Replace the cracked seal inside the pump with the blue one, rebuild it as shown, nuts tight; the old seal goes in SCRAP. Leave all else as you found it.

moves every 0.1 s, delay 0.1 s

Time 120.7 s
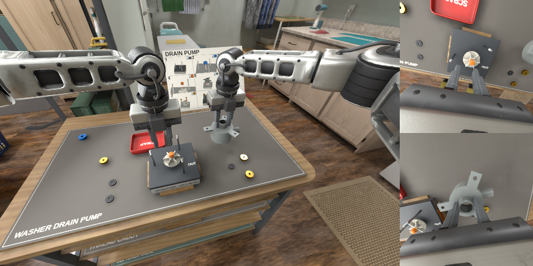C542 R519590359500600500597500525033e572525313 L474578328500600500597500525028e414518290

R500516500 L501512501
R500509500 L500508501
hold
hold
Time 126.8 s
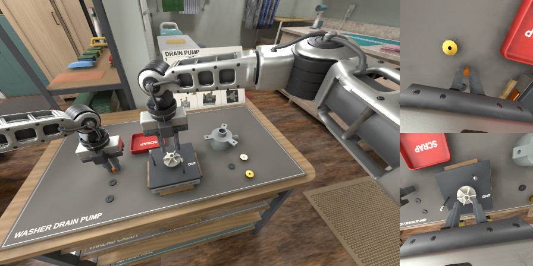C542 R475584329500600500597500525028e545519315 L424610328500600500597500525015e386533271

R500511501
R500517500
R500519500
R500515500 L500495500
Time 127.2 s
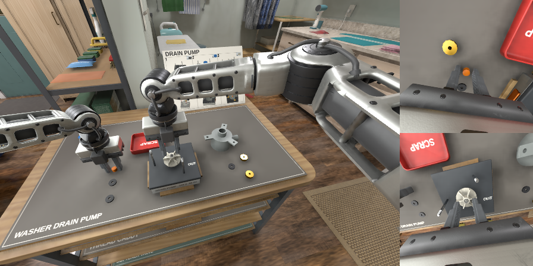C542 R475591329500600500597500525028e545523316 L424610328500600500597500525028e386533271

R500509500 L500488500
R500504500 L499477500
R500501500500500500485 L498467500
L495458499
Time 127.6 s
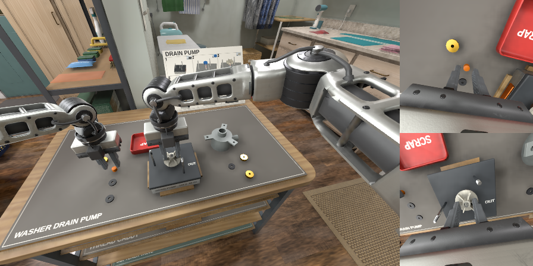C542 R475593329500600500597500525017e545524316 L423601328500600500597500525028e385529269

L490454497e493478490
L480458495
R500499500500500500495 L473466493500500500514
R500496500 L473479493
